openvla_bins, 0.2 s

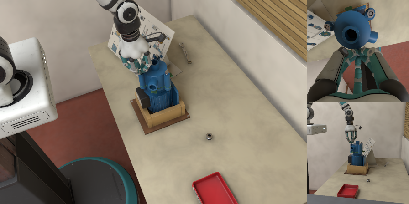R -50 -123 981, 14 59 79, -72 62 -33, 9, tips 0 -12 146, 12 -4 146, 7 10 147, -7 10 147, -12 -4 147. Base. Camera 973, -8 -62 -78

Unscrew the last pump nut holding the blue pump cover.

128 128 128 129 129 129 12 128 128 128 128 128 128 128 128 128 128 128 128 128 128 128 128 128 128
